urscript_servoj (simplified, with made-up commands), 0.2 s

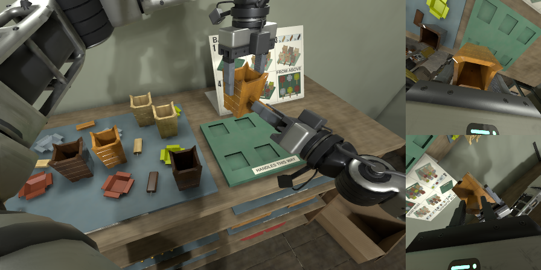R joints 71 38 -93 116 -35 -23 -45, 463 64 1094, 53 85 -1, -74 47 48, 34. L joints 103 28 -90 76 -74 97 -74, 505 125 1115, -7 -10 -99, 83 -55 0, 71. Torso joints 463. Base. Head 26 45. Camera 113 36 1339, 63 32 -71, 45 -90 0
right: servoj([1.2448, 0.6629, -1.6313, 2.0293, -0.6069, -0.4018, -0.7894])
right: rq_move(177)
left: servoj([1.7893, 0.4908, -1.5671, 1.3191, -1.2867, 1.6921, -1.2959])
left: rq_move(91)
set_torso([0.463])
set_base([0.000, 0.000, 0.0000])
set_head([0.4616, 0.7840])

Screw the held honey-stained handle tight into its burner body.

right: servoj([1.3977, 0.6449, -1.8027, 2.0326, -0.7329, -0.4861, -1.0875])
left: servoj([1.7919, 0.4902, -1.5658, 1.3175, -1.2848, 1.6948, -1.2960])
left: rq_move(114)
set_torso([0.462])
set_base([0.000, 0.000, -0.0001])
